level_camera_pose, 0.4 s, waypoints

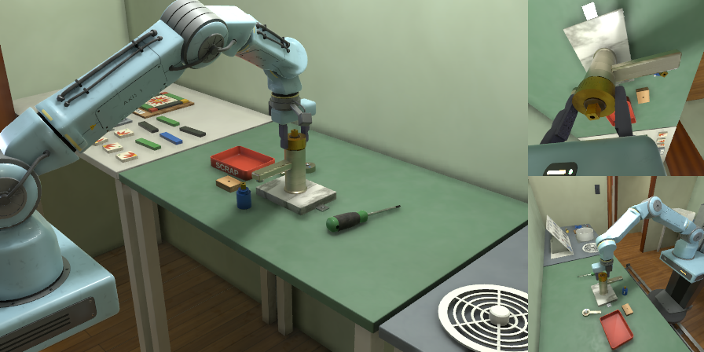R 31 532 1344, 0 100 0, -78 0 -62, 52. Base. Camera 680, -2 42 91, 100 4 0
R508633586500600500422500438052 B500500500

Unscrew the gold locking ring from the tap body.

R512633584500600501489501401042
